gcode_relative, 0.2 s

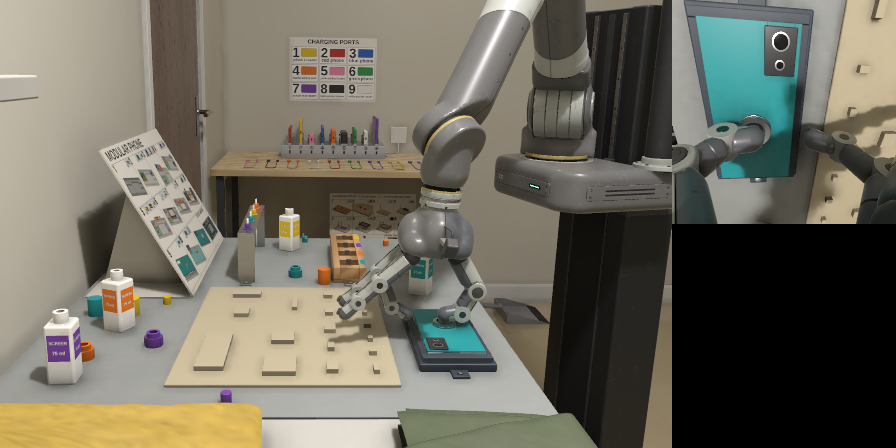R 496 324 35, 8 -2 -100, 96 -26 8, 37, tips 0 -31 157, 30 125 157, 0 29 160, -30 122 159. Camera 914 1213 407, -29 -93 -23, -96 29 2

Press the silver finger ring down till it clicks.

G91 G1 X0.6 Y0.4 Z20.0 A0.0 B0.0 C0.0 S47.7
M100 (thumb) 0.0 -7.8 4.1
M100 (middle) 0.0 8.7 5.6
